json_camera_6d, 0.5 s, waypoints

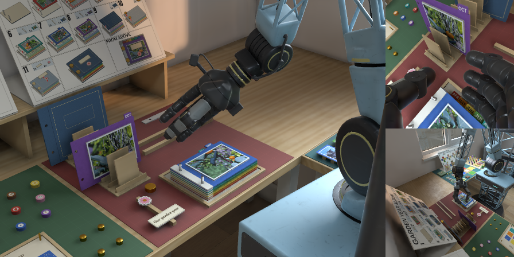R -41 -1 1256, -75 63 19, 8 -21 98, 40, tips 0 -33 176, 30 30 178, 0 30 178, -30 31 178. Camera 747, 0 -86 -50
{"arm": {"position": [-0.041, -0.001, 1.256], "rotation": [-0.651, -0.751, -0.107, 0.078, -0.206, 0.975], "gripper": 0.040, "thumb": [0.000, -0.033, 0.176], "index": [0.030, 0.030, 0.178], "middle": [0.000, 0.030, 0.178], "ring": [-0.030, 0.031, 0.178]}}

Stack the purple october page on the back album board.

{"arm": {"position": [-0.092, -0.005, 1.297], "rotation": [-0.226, -0.903, -0.366, -0.346, -0.277, 0.896], "gripper": 0.040, "thumb": [0.000, -0.033, 0.176], "index": [0.030, 0.030, 0.178], "middle": [0.000, 0.030, 0.178], "ring": [-0.030, 0.030, 0.178]}}
